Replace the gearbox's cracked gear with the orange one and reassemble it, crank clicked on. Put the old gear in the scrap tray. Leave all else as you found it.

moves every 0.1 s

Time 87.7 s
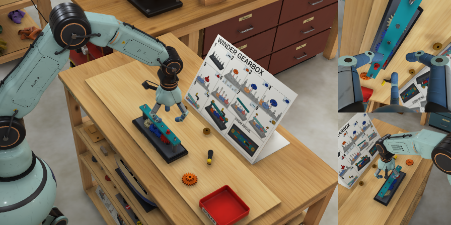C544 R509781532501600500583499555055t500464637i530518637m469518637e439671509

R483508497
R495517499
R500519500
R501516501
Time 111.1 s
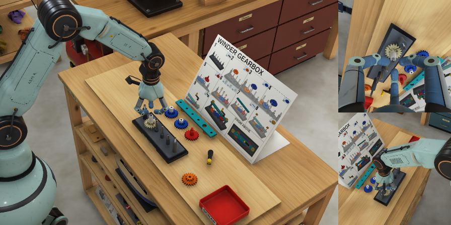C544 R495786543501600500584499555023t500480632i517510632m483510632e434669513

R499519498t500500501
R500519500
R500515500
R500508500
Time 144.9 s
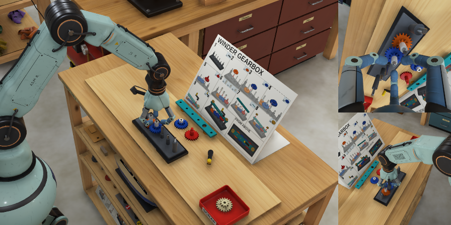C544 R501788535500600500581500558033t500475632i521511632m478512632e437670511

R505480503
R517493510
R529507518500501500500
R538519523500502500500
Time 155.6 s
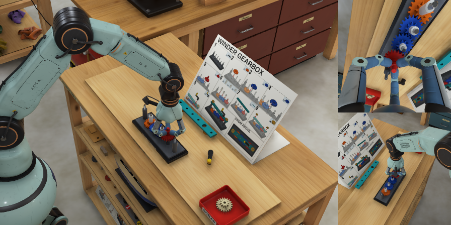C544 R511788518499600499585501553012t500485632i512506631m488507632e443673505

R500508500500500499500
R500505500
hold
hold
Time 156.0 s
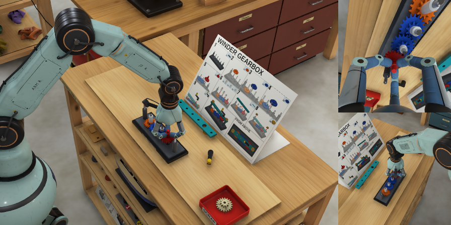C544 R511790518500600499585500553012t500485632i512506631m488507632e444674505

Ri498499499m503498499
R500499500t500501500i499500500m501499500
R500498500t500499500i501500500m499501500
R500497500t500497500i503501500m497502500
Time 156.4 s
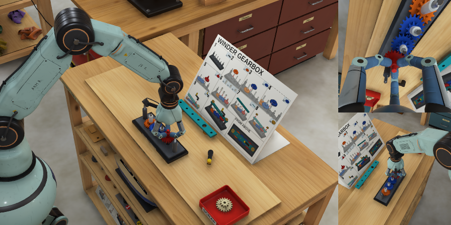C544 R511790518500600499585500553014t500484632i513507632m487508632e444674505

R500492500t500495499i504502499m496502499
R500486500t500496500
R500481499i503502500m497502500
R501479501t500495501i506504501m495503501
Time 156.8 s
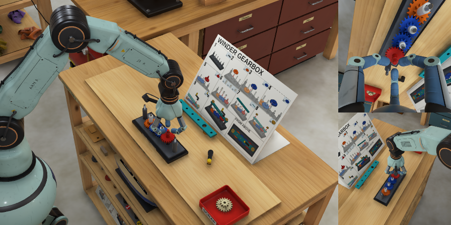C544 R511784518500600499585500553022t500480632i516509631m484509632e441671504

R507484510t500487503i515509506m485509505
R515494520t500485505
R523507530
R528516538500499500500
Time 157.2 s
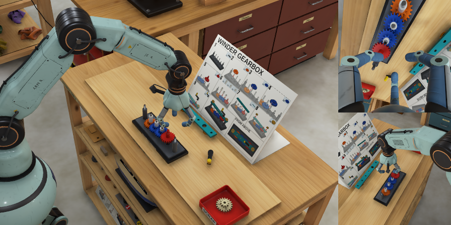C544 R519782528500600499584501553054t500464637i530517637m470518637e444675507

R531520541
R532520543501499500500
R531520542
R530520540501499499500
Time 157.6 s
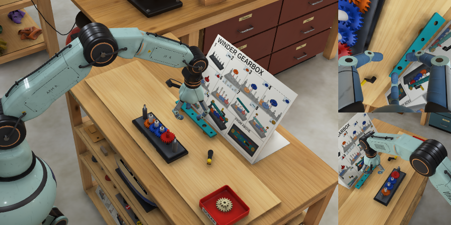C544 R533791546499600499584501555056t500464637i531517637m469518637e457693517

R524519532
R517519523
R509517513
R504514504
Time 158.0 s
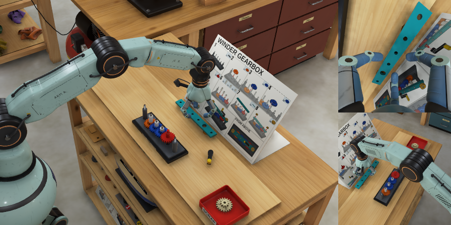C544 R539799555500600500584501555056t500464637i531517637m469518637e463708522

R501508501
hold
hold
hold
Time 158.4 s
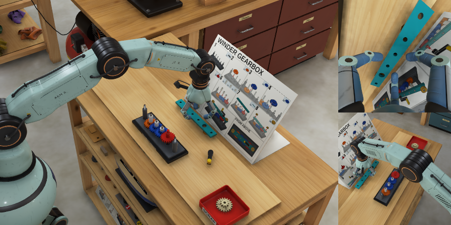C544 R539800555500600500584500555056t500464637i531517637m469518637e464709523

R500504500
R501507499
R501508499
R500507500500499500500t500503498i495498496m506497496
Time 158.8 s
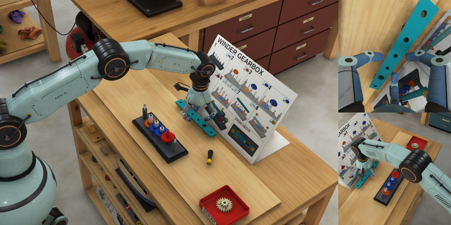C544 R539803555500600500583500555055t500464637i531517637m469518637e464711523

R500506500t500514495i490495495m511494496
Rt500512496i490495497m510494497
Ri492495499
Rt500494502i499498499m502498499
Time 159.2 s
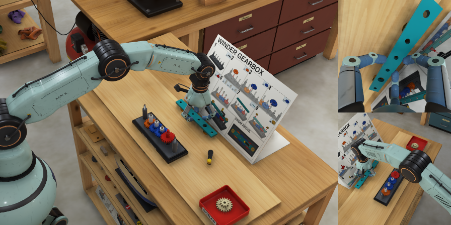C544 R539804555500600500583500556038t500472635i522514634m477514634e464711523

Rt500497500i496496496m505496496
Rt500502499i494495495m507494495
Rt500505498i492495495m508495495
Rt500506498i493495497m507495497
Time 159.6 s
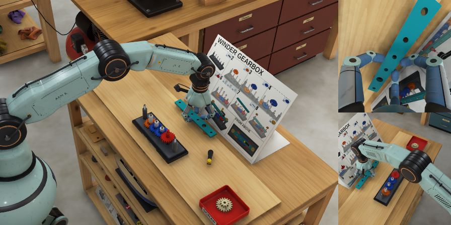C544 R539804555500600500583500556033t500468636i517511630m483511630e464711523

R499494500t500507494m506495497
R496487498t500508494
R487481491t500507495i499497500m503495498
R478478484t500505497i501498500m501495499
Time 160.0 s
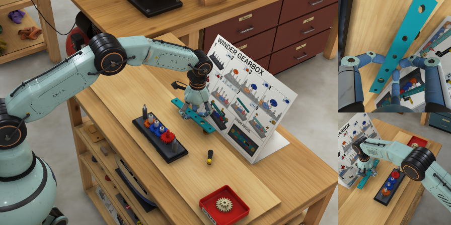C544 R537799553500600500583500556029t500469633i515511630m485512630e462705522

R468476478i500497499m501494498
R462475473t500506497i499496498m502493497
R459475471i498495498m503493496
R458475471m504493496
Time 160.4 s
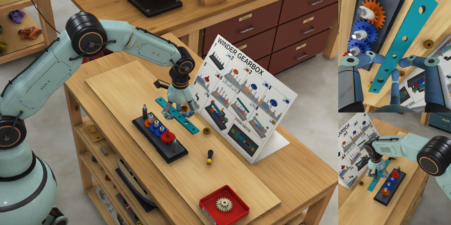C544 R519787541501600500583499556029t500469633i514510630m485511630e450683515

R462478475500501501500
R467483478
R477493484
R486501491499500501500
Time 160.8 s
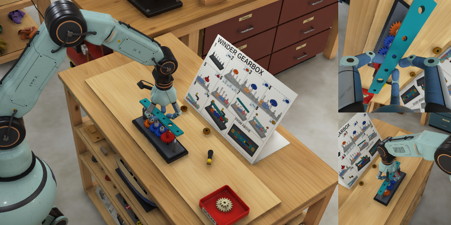C544 R506782533501600501583499555029t500468633i514510630m485511630e438670509

R494503496t500507498m503492497
hold
hold
hold
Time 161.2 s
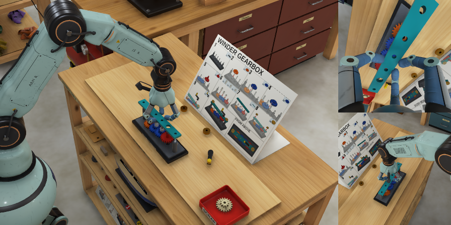C544 R505782532500600500583500555029t500468633i514510630m485510631e437670509

R501500500504502498500
R501501499507503497500
R501501498505502497500i500495498m502492496
hold
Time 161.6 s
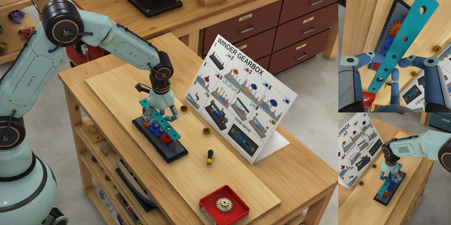C544 R506783532504600507585493552028t500468633i514509630m485510630e436669507

hold
hold
hold
R500500500499499501500
R500500501498499502500
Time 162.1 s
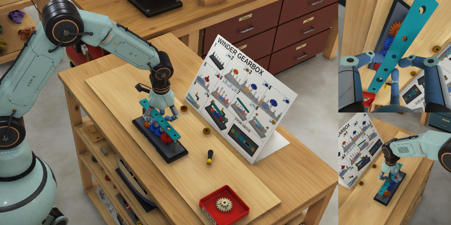C544 R506783532504600507585493553028t500468634i514509630m485510630e436669507

R500503501
R500506500
R500507500
R500507500
